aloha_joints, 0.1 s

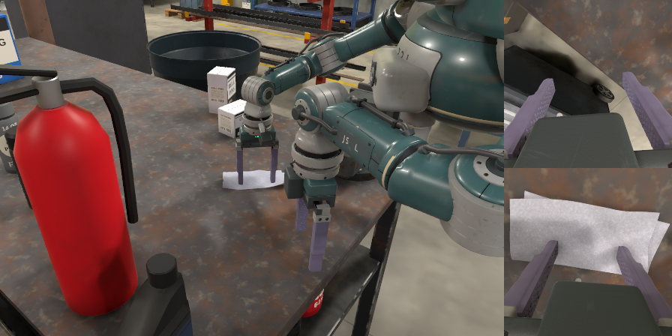R joints 44 44 -60 88 59 -84 128, 346 -234 895, 0 0 -100, -100 2 0, 69. L joints 72 39 -78 110 77 -94 69, 317 134 1011, 0 0 -100, 0 -100 0, 80. Torso joints 667. Camera 467 591 1440, -11 -84 -53, -99 13 1
[1.248, 0.686, -1.369, 1.916, 1.336, -1.648, 1.196, 1.00, 0.762, 0.768, -1.051, 1.542, 1.024, -1.462, 2.240, 0.86, 0.667]

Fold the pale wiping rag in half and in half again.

[1.248, 0.686, -1.369, 1.917, 1.336, -1.648, 1.197, 1.00, 0.738, 0.793, -1.049, 1.593, 1.020, -1.462, 2.266, 0.90, 0.667]
